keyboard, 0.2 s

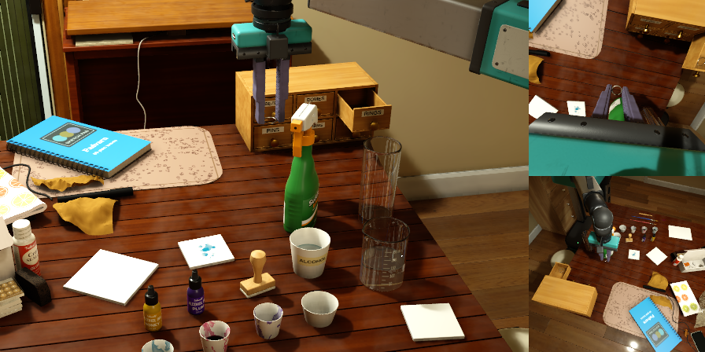R 21 592 1267, 0 100 1, 96 0 26, 25. Camera 750, 1 49 87, 100 -2 0

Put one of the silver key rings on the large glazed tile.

> a33 s34 x2
